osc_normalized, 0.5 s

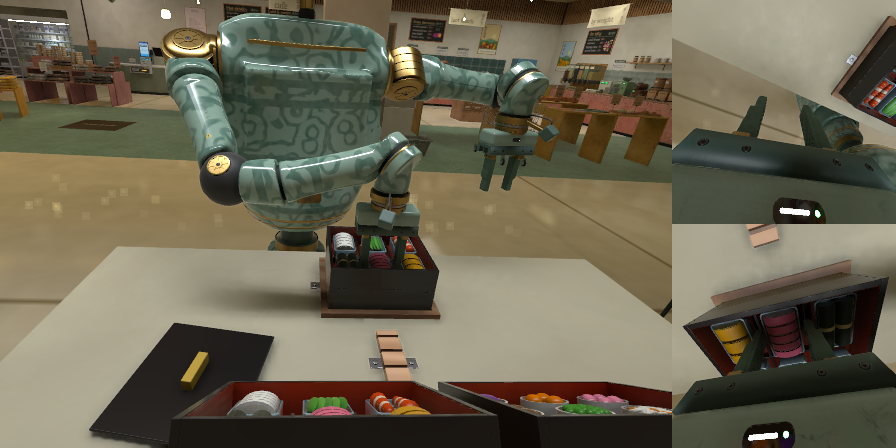R 382 97 86, 0 1 -100, -21 -98 -1, 53. L 289 398 209, -1 0 -100, 0 -100 0, 48. Base. Camera 936 -171 447, -87 27 -42, 26 96 7

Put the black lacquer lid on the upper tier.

[0.000, -0.013, 0.176, 0.000, 0.000, 0.000, 0.04, 0.000, 0.000, 0.000, 0.000, 0.000, 0.000, 0.14, 0.000, 0.000, 0.000]
